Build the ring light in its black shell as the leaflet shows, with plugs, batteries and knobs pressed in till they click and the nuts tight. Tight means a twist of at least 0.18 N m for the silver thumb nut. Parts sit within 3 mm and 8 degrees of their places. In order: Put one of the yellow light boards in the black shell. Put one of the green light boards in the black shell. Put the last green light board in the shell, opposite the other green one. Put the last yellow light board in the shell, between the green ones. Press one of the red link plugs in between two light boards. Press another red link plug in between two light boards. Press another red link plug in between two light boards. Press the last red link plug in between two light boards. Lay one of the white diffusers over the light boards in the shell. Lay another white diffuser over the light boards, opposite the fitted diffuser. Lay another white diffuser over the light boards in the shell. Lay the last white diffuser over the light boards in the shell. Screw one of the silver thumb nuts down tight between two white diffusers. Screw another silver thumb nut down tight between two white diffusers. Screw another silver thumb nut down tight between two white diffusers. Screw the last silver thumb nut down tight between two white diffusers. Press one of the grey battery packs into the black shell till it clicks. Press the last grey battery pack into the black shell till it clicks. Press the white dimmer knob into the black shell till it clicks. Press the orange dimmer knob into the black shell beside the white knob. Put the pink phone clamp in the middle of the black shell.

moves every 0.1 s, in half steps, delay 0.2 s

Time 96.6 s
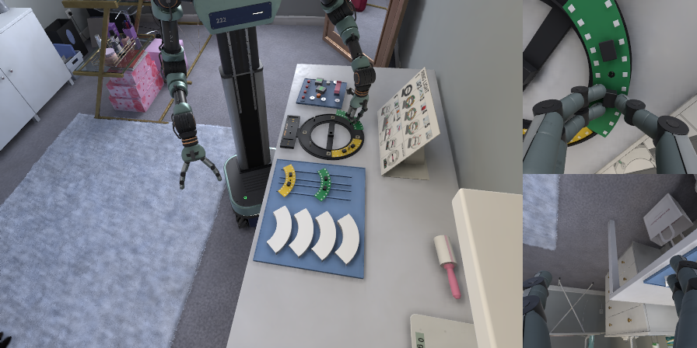C550 R418743447513583446597500523126t500425646i512574647m488574647e391683555 L589762544499600502588500547008t500513645i512488646m488488646e570662608

L497502501
L497506501
L499508502
L499510502
L499510502
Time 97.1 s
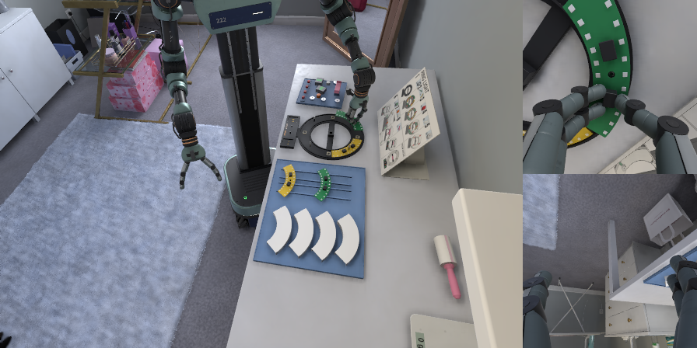C550 R418743447513583446597500523126t500425646i512574647m488574647e391683555 L589763544499600502588500547008t500513645i512488646m488488646e569663607

L497510501
L499508502t500495498i500507497m500502500
L499508502
L500510500
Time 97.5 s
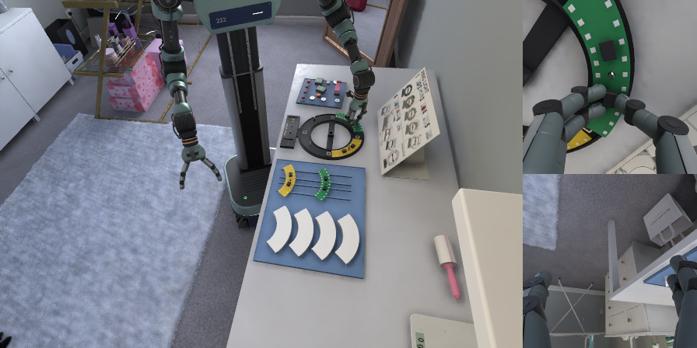C550 R418743447513583446597500523126t500425646i512574647m488574647e391683555 L589765544499600502588500547008t500513645i512488646m488488646e567665606

L497510501
L498512504t500494497m500504498
L499510502
L499510502t500494498i500506498m500502499
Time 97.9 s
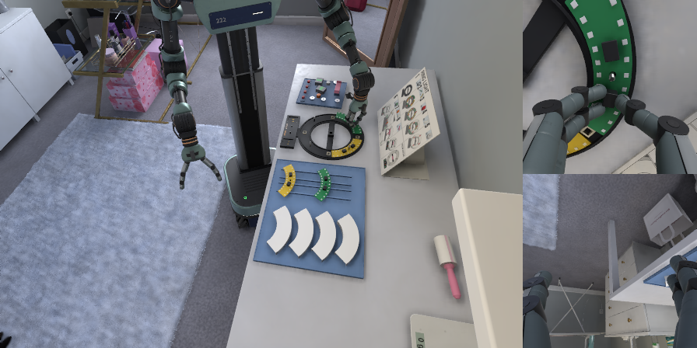C550 R418743447513583446597500523126t500425646i512574647m488574647e391683555 L589768544499600502588500547008t500514645i512488646m488488647e565667605

L499510502
L499498502
Lt500493498i500506498m500502500
Li500507497m500503499
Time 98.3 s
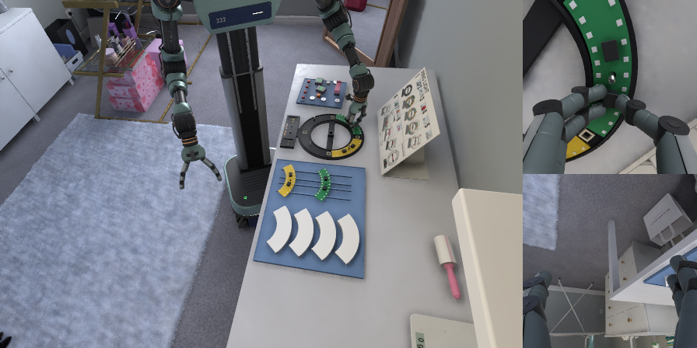C550 R418743447513583446597500523126t500425646i512574647m488574647e391683555 L589769544499600502588500547008t500514645i512488646m488488646e565667604

hold
hold
hold
hold
L500500500499498497500t500495498i500506498m500502500
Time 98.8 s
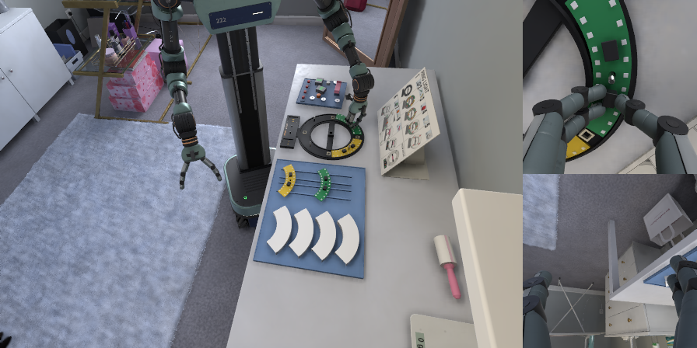C550 R418743447513583446597500523126t500425646i512574647m488574647e391683555 L589769544499600502588500547008t500513645i512488646m488488646e565667604

L500500500498494495500
L500500500501494494500t500494498
L499500502t500493497i500507497m500503499
L499500502t500492497i500508497m500504499
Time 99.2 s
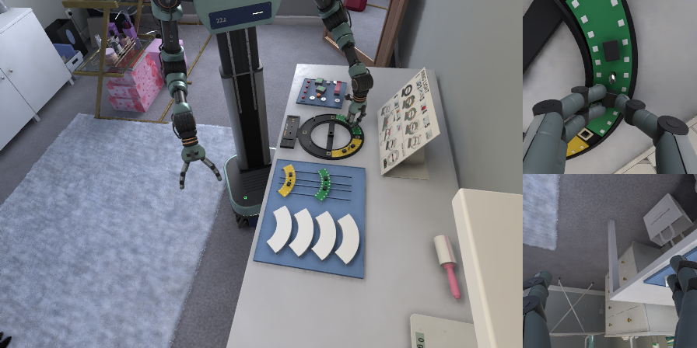C550 R418743447513583446597500523126t500425646i512574647m488574647e391683555 L589769544501600502587498550008t500513645i512488646m488488646e564667605

L497500501
Lt500491497m500504499
L498500499i500508497
Lt500493497i500507497m500502499
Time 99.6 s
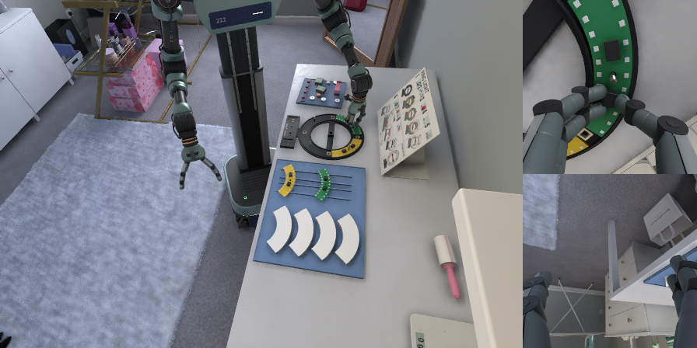C550 R418743447513583446597500523126t500425646i512574647m488574647e391683555 L589769544502600503586497550007t500513645i512489646m488489646e564668605

L500500500t500492496i500508497m500503499
Lt500494498i500506498m500501500
hold
Lt500493498i500507498
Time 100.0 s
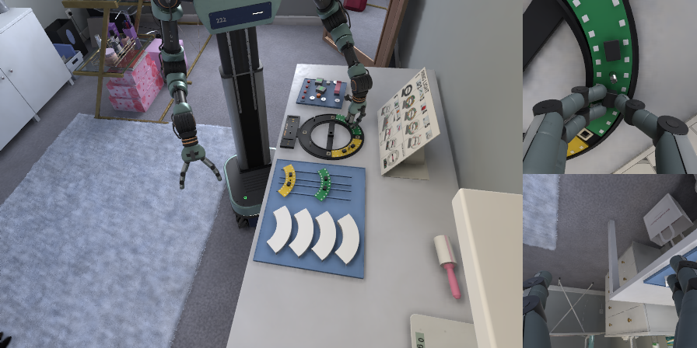C550 R418743447513583446597500523126t500425646i512574647m488574647e391683555 L589769543502600503586497550007t500513645i512489646m488489646e564668604

Lt500494498i500506498
L499498502t500493497i500507498
L499492502t500492496i500508497m500503499
L499484502t500493497i500507497m500502499
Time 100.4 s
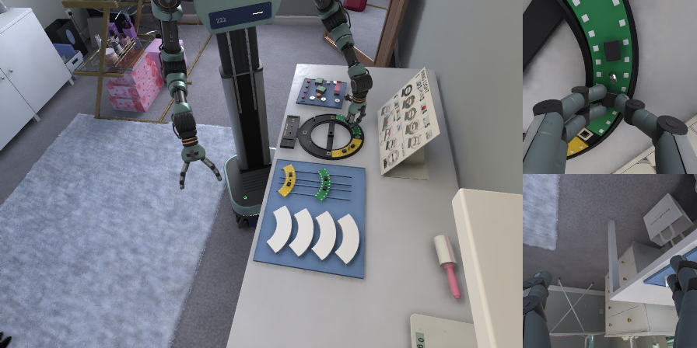C550 R418743447513583446597500523126t500425646i512574647m488574647e391683555 L589769543502600503586497550008t500513646i512488646m488489646e564668604

L499472502t500495498i500507497
L499460502
L499460502m500501500
L499466502
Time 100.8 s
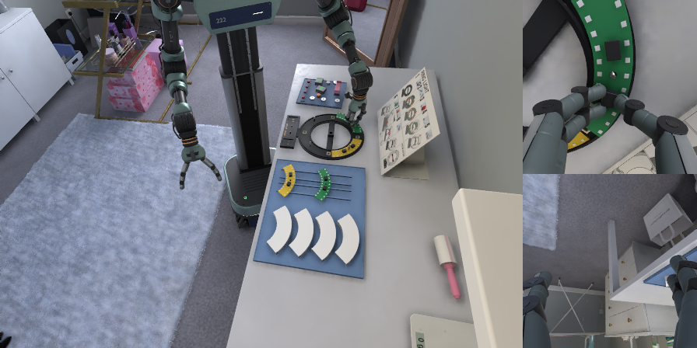C550 R418743447513583446597500523126t500425646i512574647m488574647e391683555 L589764543503600503586497550007t500513645i512488646m488489646e567665607

L499480502
L498490499
hold
hold
